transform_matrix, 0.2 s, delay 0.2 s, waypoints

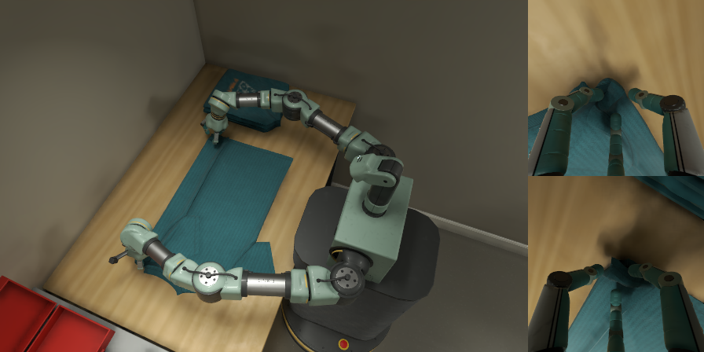R 720 -290 45, 27 0 -96, -96 2 -27, 42, tips 0 -29 147, 25 15 146, -25 14 147. L 728 293 45, 27 0 -96, 96 -1 27, 42, tips 0 29 147, 25 -15 146, -25 -15 147. Base. Camera 115 572 1297, 22 -50 -84, -93 -36 -3
right matrix: -0.020 -0.962 0.273 0.720 -1.000 0.021 -0.001 -0.290 -0.004 -0.273 -0.962 0.045; gripper: 0.042; thumb: 0.000 -0.029 0.147; index: 0.025 0.015 0.146; middle: -0.025 0.014 0.147
left matrix: 0.011 0.963 0.271 0.728 1.000 -0.011 -0.003 0.293 0.000 0.271 -0.963 0.045; gripper: 0.042; thumb: 0.000 0.029 0.147; index: 0.025 -0.015 0.146; middle: -0.025 -0.015 0.147
base: 0.000 0.000 0.000

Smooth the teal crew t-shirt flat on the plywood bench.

right matrix: -0.021 -0.981 0.192 0.698 -1.000 0.021 0.000 -0.289 -0.004 -0.192 -0.981 0.101; gripper: 0.041
left matrix: 0.017 0.982 0.190 0.706 1.000 -0.016 -0.004 0.292 -0.001 0.190 -0.982 0.102; gripper: 0.043; middle: -0.026 -0.014 0.146
base: 0.001 0.000 0.000
